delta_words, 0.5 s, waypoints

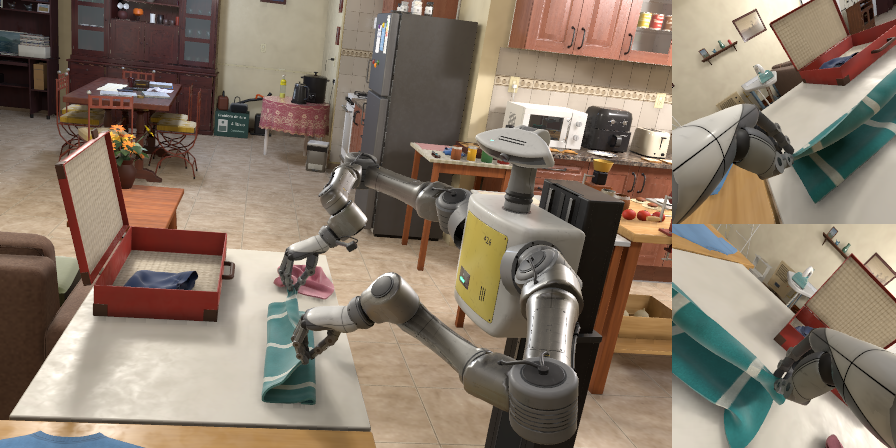R -38 667 1605, -14 99 2, -96 -13 -24, 0, tips 18 46 133, 25 62 136, 7 62 136, -11 56 131. L 19 643 1194, -20 97 17, 96 22 -15, 0, tips 18 -48 133, 25 -62 136, 6 -56 133, -11 -55 131. Base. Camera 762, 3 29 96, 99 -11 0

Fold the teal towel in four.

R right 11 down 1 away 1 tipaway 0t501513495i498489496m500494497r500499500 L right 16 down 2 away 1 tipright 1 open 1t501489495i498511496m500500500r500499500
